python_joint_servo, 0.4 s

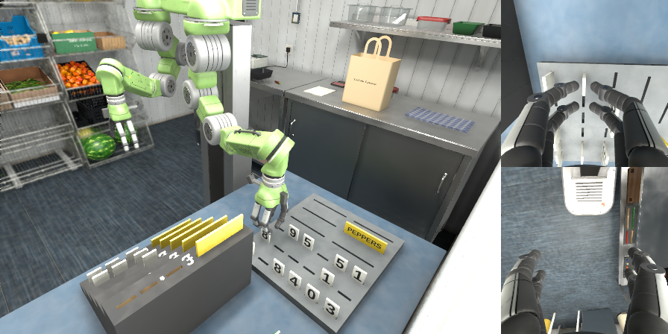R joints -32 -58 96 80 105 165 47, 314 -48 162, 0 0 -100, 0 100 0, 126, tips 18 -74 147, 18 74 147, -18 74 147, -18 -74 147. L joints 83 -27 78 58 54 -140 -23, 125 574 87, 0 0 -100, -99 -11 0, 16, tips 18 16 147, 18 -16 147, -18 -16 147, -18 16 146. Torso joints 763. Base. Camera 594 1031 678, -55 -65 -52, -78 63 4
right.servo_j([-0.567, -1.007, 1.675, 1.400, 1.829, 2.879, 0.825])
right.gripper.move(0.126)
right.move_thumb(0.018, -0.074, 0.147)
right.move_index(0.018, 0.074, 0.147)
right.move_middle(-0.018, 0.074, 0.147)
right.move_ring(-0.018, -0.074, 0.147)
left.servo_j([1.454, -0.468, 1.364, 1.011, 0.949, -2.450, -0.398])
left.gripper.move(0.016)
left.move_thumb(0.018, 0.016, 0.147)
left.move_index(0.018, -0.016, 0.147)
left.move_middle(-0.018, -0.016, 0.147)
left.move_ring(-0.018, 0.016, 0.146)
torso.move(0.763)
base.move(0.000, 0.000, 0.000)

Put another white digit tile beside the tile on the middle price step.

left.servo_j([1.451, -0.448, 1.283, 1.031, 0.892, -2.371, -0.453])
left.gripper.move(0.010)
left.move_thumb(0.018, 0.015, 0.147)
left.move_index(0.018, -0.014, 0.147)
left.move_middle(-0.018, -0.015, 0.147)
left.move_ring(-0.018, 0.015, 0.146)
